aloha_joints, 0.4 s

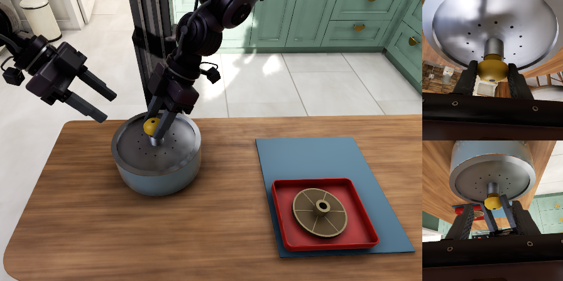R joints 31 31 -40 92 -71 -15 31, 471 -26 182, 5 64 -77, -100 8 0, 55. L joints 70 45 -108 100 -27 -11 71, 478 66 129, 26 -48 -84, 88 47 0, 42. Torso joints 945. Base. Camera 886 165 530, -67 4 -74, 4 100 2
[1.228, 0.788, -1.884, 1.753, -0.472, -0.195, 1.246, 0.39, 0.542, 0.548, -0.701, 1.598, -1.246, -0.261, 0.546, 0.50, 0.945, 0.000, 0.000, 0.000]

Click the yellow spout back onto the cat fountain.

[1.228, 0.786, -1.883, 1.751, -0.472, -0.193, 1.247, 0.64, 0.541, 0.547, -0.702, 1.595, -1.244, -0.261, 0.543, 0.50, 0.945, 0.000, 0.000, 0.000]
